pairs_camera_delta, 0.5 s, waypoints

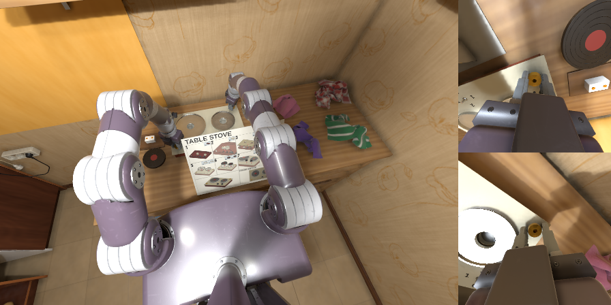R 20 -267 995, -7 24 97, 50 -83 24, 32. L -260 -34 876, 0 47 88, -95 -28 15, 26. Base. Camera 831, 0 -47 -88

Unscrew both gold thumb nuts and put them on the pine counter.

R: position x=+0 y=+0 z=+1 rotation rx=-2.3 ry=+10.1 rz=+40.5 grip=+4 | L: grip=-10 | base forward=+0 left=+0 turn_left=+0.0
